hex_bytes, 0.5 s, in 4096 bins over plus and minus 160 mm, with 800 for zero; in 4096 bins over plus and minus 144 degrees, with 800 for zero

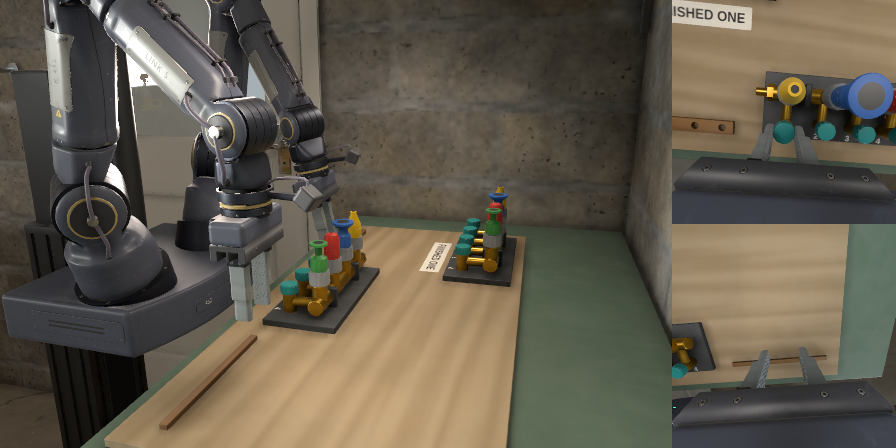R -114 301 699, 0 100 0, -32 0 -95, 42. L -26 344 1136, 19 98 -6, -32 0 -95, 28. Base. Camera 447, -1 27 96, 100 3 0

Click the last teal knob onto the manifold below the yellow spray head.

8028048028008008009EF7DA8218628007FE800FFF800800800
